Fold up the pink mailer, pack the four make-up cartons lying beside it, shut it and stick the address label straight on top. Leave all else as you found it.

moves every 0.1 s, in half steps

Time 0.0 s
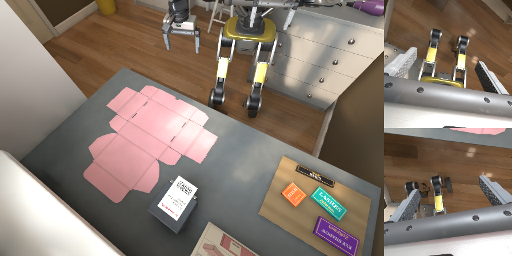C560 R482627415500600500403500522110e451559479 L563609420500600500402500522110e631567401

hold
B504500500
B514500499
B528500497
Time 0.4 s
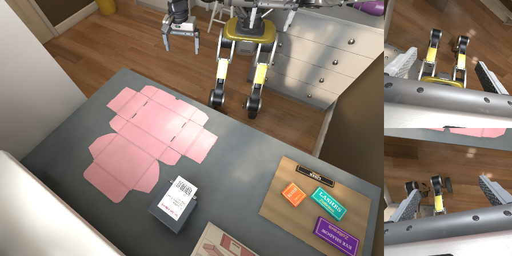C560 R481626412500600500403500523110e451559477 L562609417500600500402500522110e631567399

B541500495
B551500495
B558500495
B560499494
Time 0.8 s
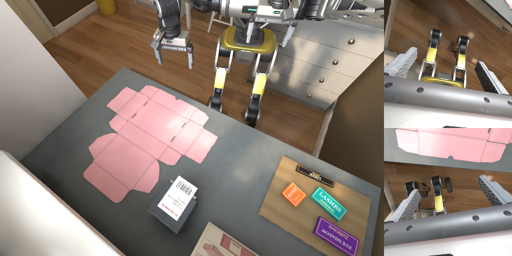C560 R475627390500600500403500524110e446559458 L555609394500600500403500524110e625567377

B558499494
B553500495
B545500495
B534500496
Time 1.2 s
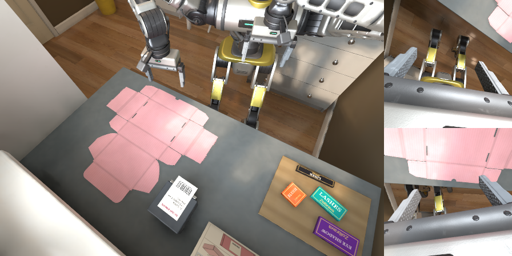C560 R468627370500600500403500526110e440559437 L549609372500600500403500525110e617567353

B521500498
B508500498
B500500491
B498500478
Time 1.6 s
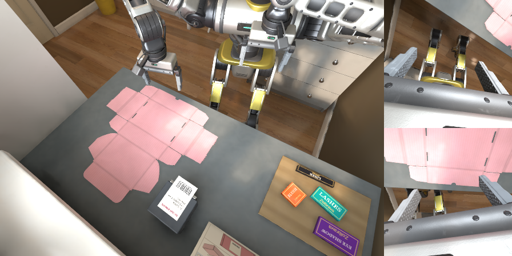C560 R466627369500600500404500528110e439559433 L547609369500600500404500527110e615567347

B500500463
R498500501 L498500499 B501500451
B501500441
R499500502 B500500433
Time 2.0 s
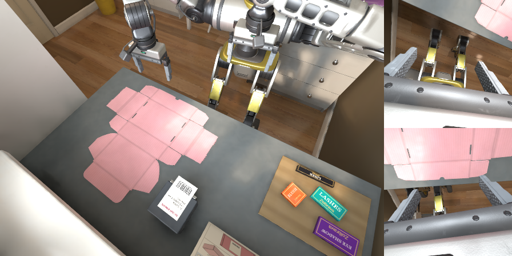C560 R457627381500600500408500540110e439559450 L537609371500600500408500540110e601567340

B500500429
B500500428
B500500431
B500500437
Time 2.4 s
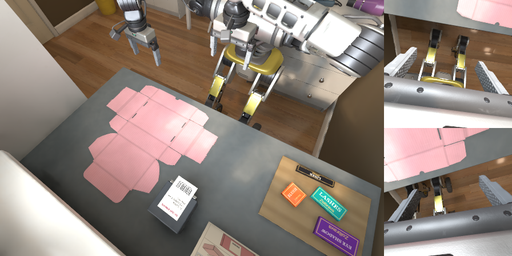C560 R446627407500600500421500561110e444560475 L521609377500600500421500561110e579567332

L500500500 B500500446
B500500457
B500500470
R501500498 B500500485
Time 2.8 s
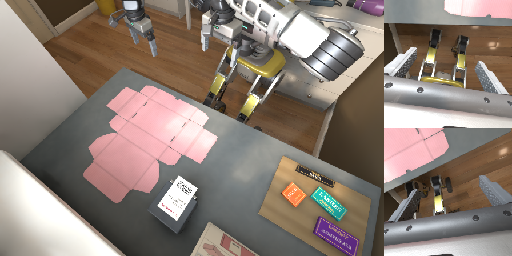C560 R443627420500600500429500570110e450560490 L514609382500600500428500570110e564567330

R501500496
hold
hold
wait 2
R498500501
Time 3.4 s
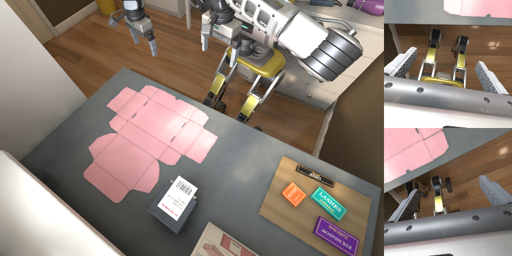C560 R443627419500600500429500570110e450559490 L514609382500600500428500570110e563567330

R492498506499504502500
R484494514498506501500
R477492523496508501500
R470490529495512503500e507512535
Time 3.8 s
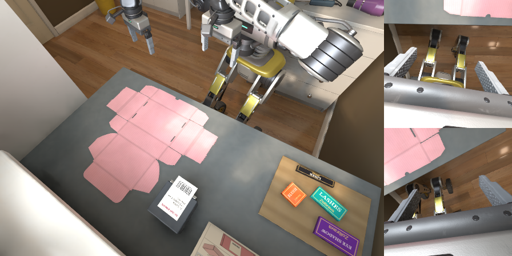C560 R440626422499600498431501573110e451561494 L514609382500600500428500570110e563567330

R466490535495516503500e510512540
R465492540493516502500e509522546
R463496546494518500500e510530550
R463500548494518500500e508538550
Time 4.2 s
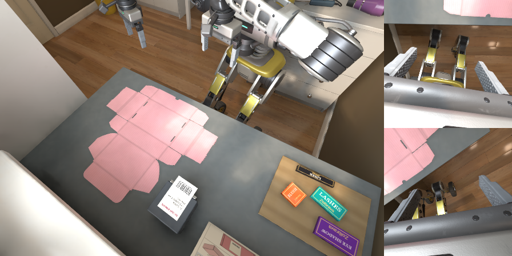C560 R433624430498600494440503580110e453566504 L514609382500600500428500570110e563567330

R464504549492518498500e508544550
R469512548491518496500e506554549
R472520542491516496500e503564544
R479526534491512494500e499566535
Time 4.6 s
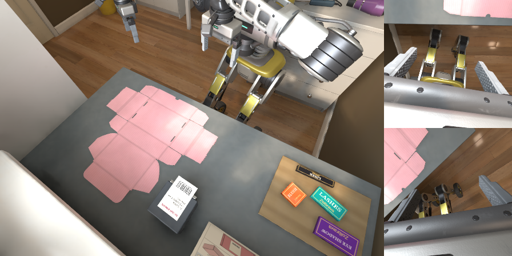C560 R425626441499599486452512587110e454578515 L514609382500600500428500570110e563567330

R483532525490510491500e495572526
R489538512490506489500e490578516
R496542499492502490500e484582504
R500542485494498490500e480578491
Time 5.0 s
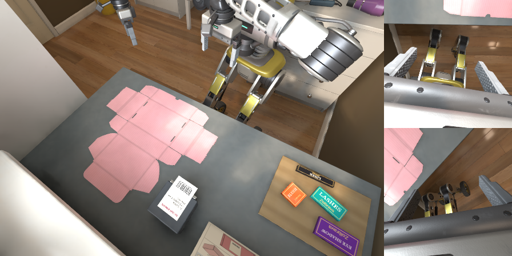C560 R423634444506598479458522588110e452596518 L514609382500600500428500570110e563567330

R504538470494494492500e475574477
R509536459496490493500e472574466
R514530448497486495500e470560457
R516522440499482498500e468548448
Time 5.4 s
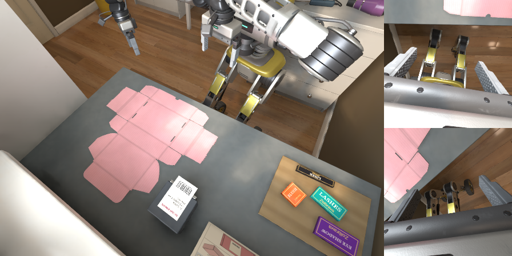C560 R424642435513596476453527584110e446611511 L514609382500600500428500570110e563567330

R517514436502480501500e467538437
R517508434503480505500e467526429
R518502432502480507500e470514432
R519496437504480509500e474504435
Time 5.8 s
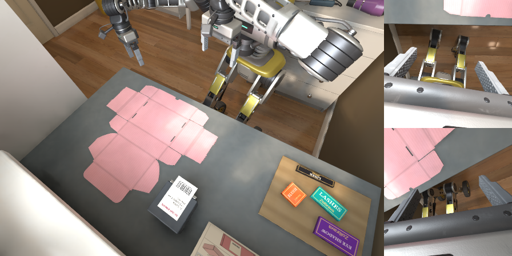C560 R428644423514597480441525577110e439617497 L514609382500600500428500570110e563567330

R519490443505480512500e478500436
R518488449505480512500e481492439
R515486452505482512500e484490442
R513484460505486514500e488488451
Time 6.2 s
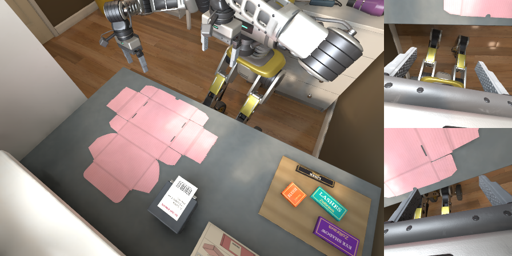C560 R432642409508599486427515567110e434616483 L514609382500600500428500570110e563567330

R511486466505488514500e491486456
R509488473505490512500e493486463
R508490479504492507500e495484472
R505492487501496504500
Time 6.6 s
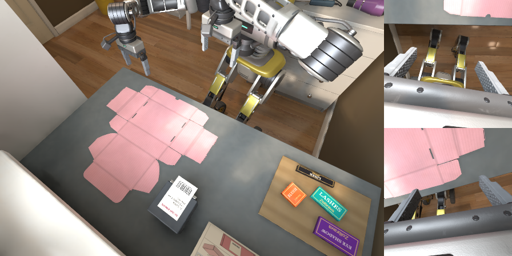C560 R434639403500600490421506561110e433612475 L514609382500600500428500570110e563567330

R502494492499498504500
hold
R500500500
hold
hold
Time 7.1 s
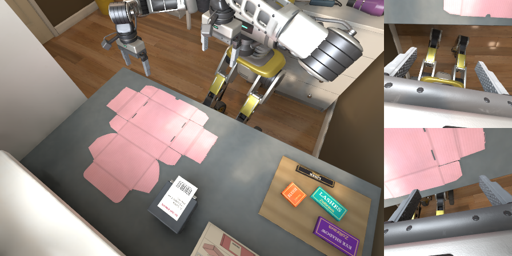C560 R434638402498599490421505561110e432612474 L514609382500600500428500570110e563567330

R501518498502500499500e499496502 L487536486500496500500
R503538497e500498506 L474572474499492502500
R501556496502498499500e502508509 L468594465499488502500
R503568497502498499500 L464602464499488504500
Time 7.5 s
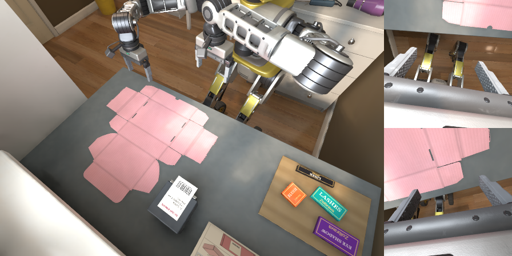C560 R435648401500600492420505560110e433612475 L509625376499600500424499565110e562574327

R503574495503498497500 L463606461501488504500
R504574493503498497500 L463606461501486504500
R503566495502500499500 L463606461499486504500e488552489
R503558497502500499500 L463606461499488504500e487550493
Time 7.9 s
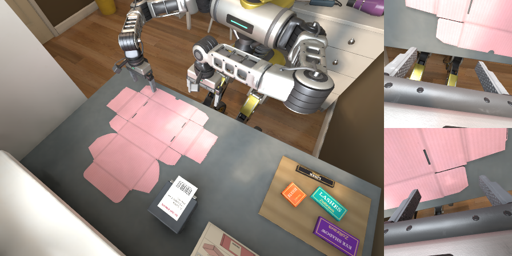C560 R436663400501600494420505560110e433618475 L501649367497600500418497557110e559586323

R502544499 L463604461499488504500e487552495
R501534498 L465598466499488504500
R502528499 L476576479499492502500
R503526497 L486556490499496502500
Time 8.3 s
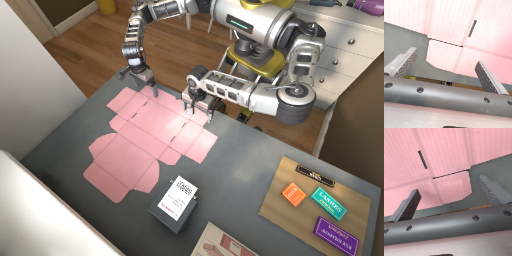C560 R436671400502600495420505559110e434621475 L494668361495600499414496551110e556597323

R503524497 L490544497
R502522499 L494538500
R502514501 L498522501
hold
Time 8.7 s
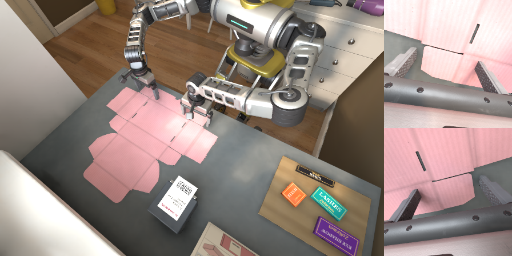C560 R436674399501600495420504559110e434623474 L493674361495600499414496551110e555601323

hold
R510502494 L490502508
R518500488501500496500 L482500512504500501500
R518494488507500489500 L485494509515502500500
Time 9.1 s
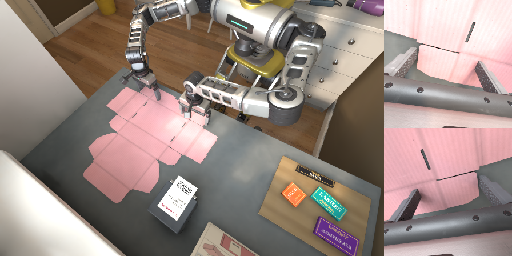C560 R439674398503600496420504560110e434623473 L492674363496600501414496551110e553602324

R514490495515500481500 L498490499524504494500
R522486495521502475500 L508486492531506492500
R533488494522504471500 L515488490534508488500
R541488494522504471500 L521488485537512487500
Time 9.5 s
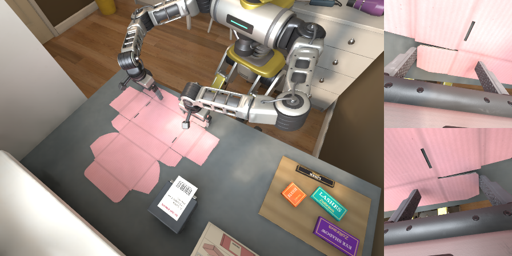C560 R442672398518598510422508562110e434623464 L494672361504598520416492553110e557605322

R545488493523504469500e502488455 L522488485536514489500
R547484494515500467500e498478467 L524482486536520495500
R549478494507496467500e499482481 L523476490535522501500
R545472493498498477500 L520472493523516506500
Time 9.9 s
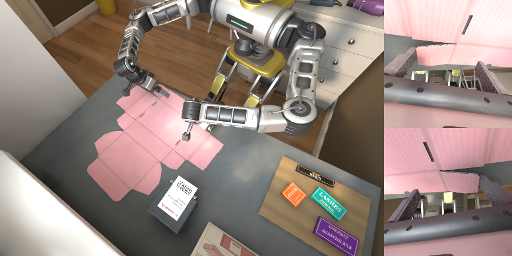C560 R452668397541588522425519563110e434620457 L500668357514589544424481562110e562609320

R538470489490504491500 L511470499508508510500
R533470486480508505500 L498468508491500518500
R529472483471510517500 L483468518479494525500
R533474476464510526500 L473472526469490531500
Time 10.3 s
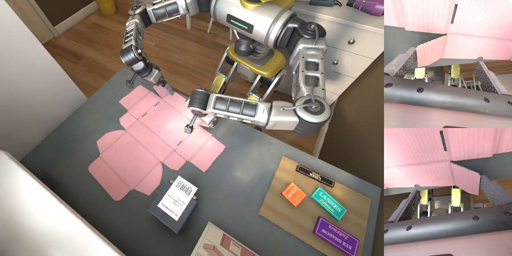C560 R459662394534594505427523564110e433618462 L499662358500594535427477564110e568606319

R529478477466512528460 L473478526467488531460
R519486484477508517460 L483486516480492520460e504474499
R505494495491502504460 L494494507494498507460
R501500498499500498460 L498500499499500502460
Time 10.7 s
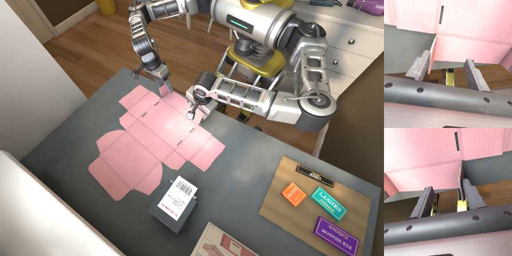C560 R462659392524597491427524564040e433617466 L496660361488597522427477564050e568600319

R502500501499500498471 L500500500502500501462
hold
R502502499498500499500 L497500503499500502500
R514510485486502498500 L482508514500498516500
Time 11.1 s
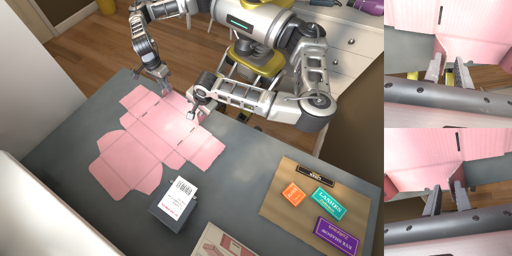C560 R463660391525596489427526564025e433617467 L495660362486596522427475564026e568601319

R530518473474506495500 L468518527503496528500
R533526469476504490500 L467528531507496527500
R529534475481502485500 L472536528511498520500
R522540481487500486500 L480540520511500513500
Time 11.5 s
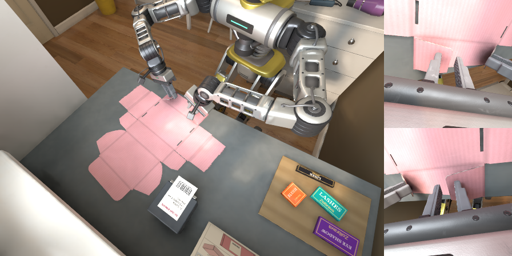C560 R469665386531591474431540560025e434623470 L489665367470592526431460560026e569607318

R513538489492500492500 L487536511508500508500
R505524495 L495522505505500505500
L498508501
hold
hold
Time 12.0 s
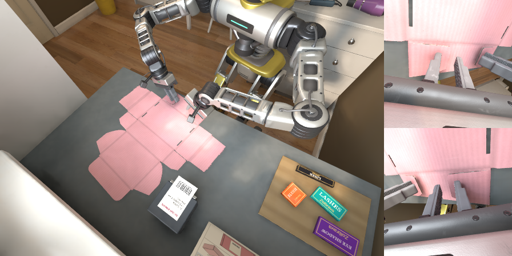C560 R470670384534589470433545559024e435626471 L488670369466589530433454559026e569611318

R477480486508500508500 L488482476492500490500
R447462472516500517540 L475462446484500481540
R418464460519498522540 L467462415481500478540
R396478456519496522540 L468480394481502476540
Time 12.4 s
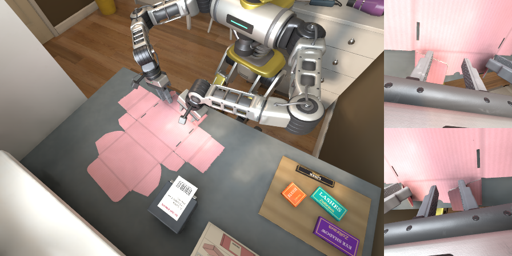C560 R460664379525595479428532562053e434621461 L483664358476595521429468562066e563605320

R386496453520496520540 L469496382483504479540
R383510457518496517540 L472508379486506482531
R389514458514496516517 L475514384488504482500
R394514462512496516500 L477514392488504484500
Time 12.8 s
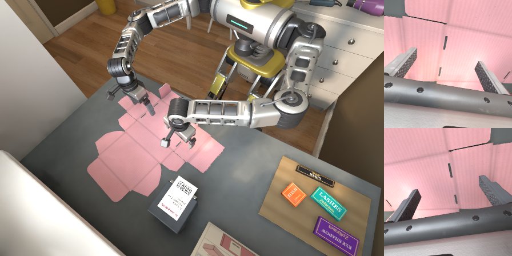C560 R435665369513599493423514563110e437616444 L477665332491599512427486567110e554604324

R414518467511496513500 L480520412489504487500
R440526476510498509500 L484528436490502489500
R467536485504498507500 L488536466
R490540491 L492540490
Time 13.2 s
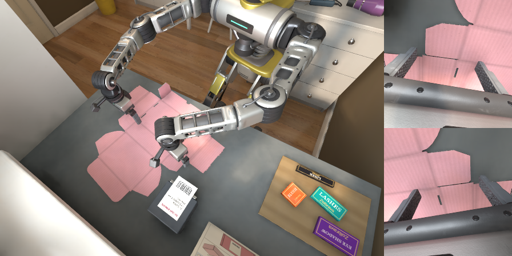C560 R421670364507600500421505562110e442614431 L473670318499600506428495569110e544607329

R499530496499500502500 L498530499
R501512498 L498512501
hold
hold
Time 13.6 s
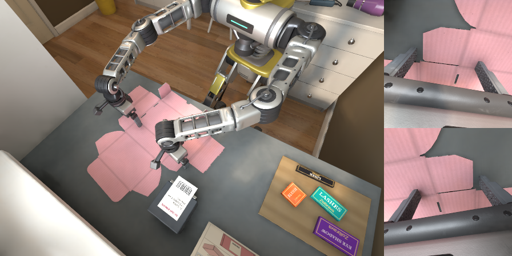C560 R421674363506600500421504562110e443616431 L473674318499600505428496569110e543608330

R505502489 L487502503
R508502479 L478502507499502502500
R507496481488500505500 L482496506493500511500
R504490491479500511500 L491490502487500519500e538478473
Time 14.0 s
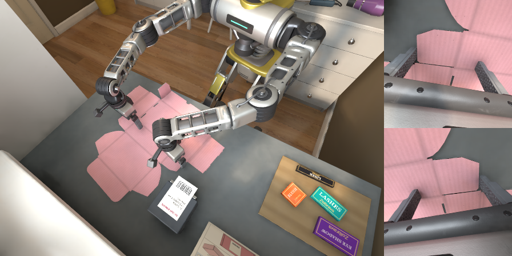C560 R422674360504600497422505562110e443616430 L470674318496600503428496569110e542608331

R502488499472502513500 L498488501483498526500e557474463
R503490497467502514500 L497488503482498530500e559480466
R503490497465502516500 L497490503479498532500e554488469
R503488497465504516500 L495488503479496532500
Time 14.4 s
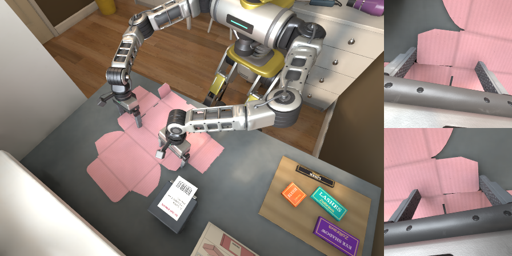C560 R422672360492596475422510562110e437618446 L470671318476596488428491569110e554604324

R504482493464510509500 L493484502487490534500
R503478490467514500500 L491478502495486534500
R503474490479508494500 L491474502503492521500
R507474489492502490500 L488472505510500509500
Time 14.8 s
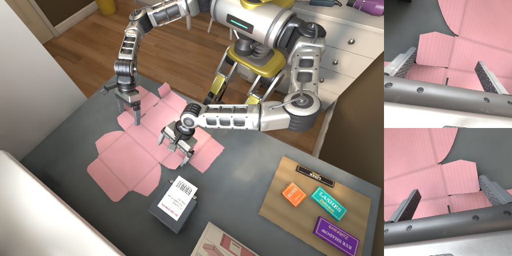C560 R422667359486588456426521564110e435620456 L469667318458588480426479564110e562603320

R512472485509496482500 L483470510519504492500
R518474478523490475500 L479472515528508480500
R526476472533488469500 L472476521534512474500
R528480472533488469460 L471482523534512472460
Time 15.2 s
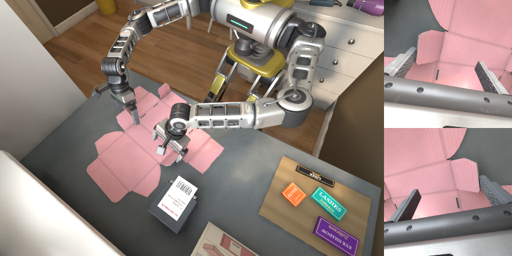C560 R425661356503595469427523564110e437615443 L465661321468595498427477564110e554601323

R521486485520492478460 L481488518524508481460
R507494496508496492460 L494496509510504494460
R502500501502498499460 L499500502502500499460
R501500498500500500460 L500500500500500500460
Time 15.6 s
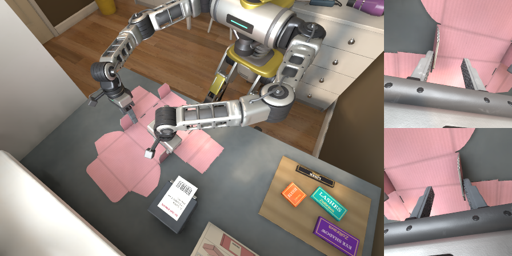C560 R428660354513597478427524564040e440613435 L463659323476597509427476564038e547602327

R500500500500500500485 L500500500500500500487
R503500497499500498500 L498500501502500501500
R516508486498498485500 L484508514514502504500
R530518473497496472500 L468516527527504507500
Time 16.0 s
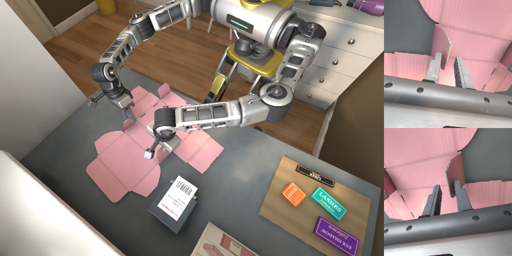C560 R429660352517596478428528563025e441613433 L461660325475596513428473563025e546603328

R535528470493496473500 L465528530526504511500
R532536473489498480500 L471536525519502515500
R522540481489500487500 L478540519511500513500
R513538489494500492500 L487538511506500508500
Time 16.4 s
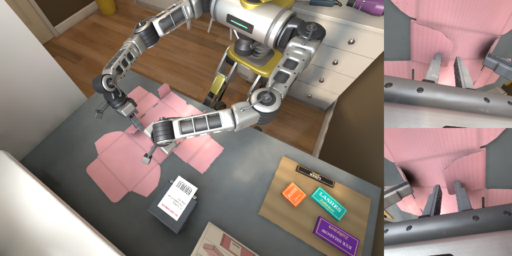C560 R436668347533590472432543559025e445619429 L455667330467590528432457559025e543611331

R505524495497500497500 L494524507503500503500
L498508501
hold
hold
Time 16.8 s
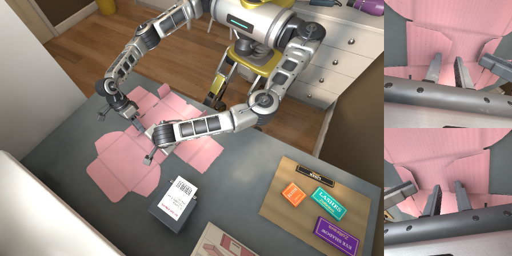C560 R437670346534589471433545559025e445620429 L454670331466589530433455559025e542613331

R502478517510500511500 L506492502497500497500
R507452535517500521475 L513480505492500490540
R521442555518502525500 L522468510486500484540
R537450570516502525500 L526466519480500480540
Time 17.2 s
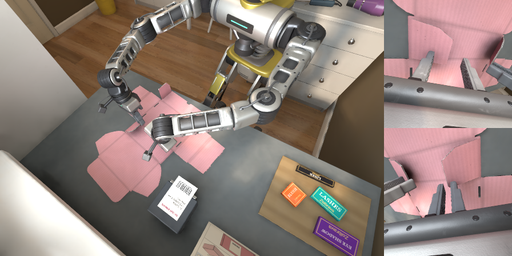C560 R439662353522595479428530563000e441615435 L457666332472593524430463561064e543609330

R549456579514502524500 L527480532478500480540
R556460585514502524500 L522500549476500479540
R557464591513500520500 L518512558476500481510
R555472599510500515500 L518516558476498481500
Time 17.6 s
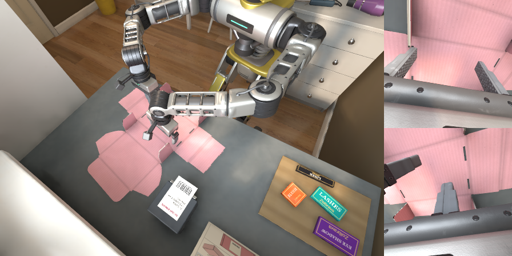C560 R451653371504599489425510565000e435610448 L462665342487599507426485565110e540602332

R551480604510500509500 L516518550477498484500
R548486608509500504500 L512520540481500487500
R545496605510500503500 L507524527488500491500
R542510600510500503500 L504526516
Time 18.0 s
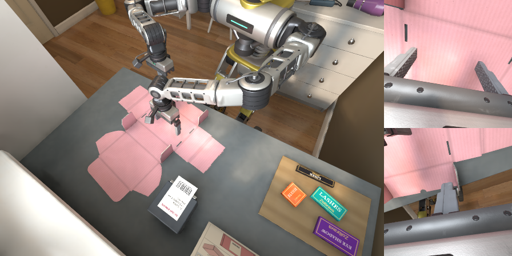C560 R461650395498600495425502566000e432609462 L464669351497600493425502566110e535601337

R530534574 L502528507
R516562539e502520533 L501530502
R507574514 L500530500
R501568504 L501530498
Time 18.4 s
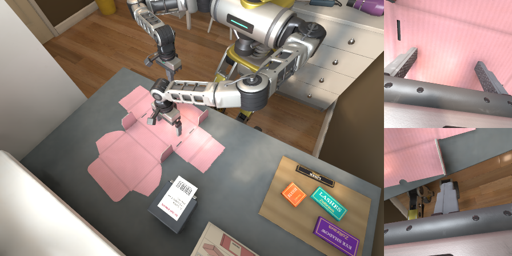C560 R466660405497600497425500566000e432613470 L465673352496600493425502566109e534603337

R498546499 L501534498
R496520499
hold
L502532499497500495500
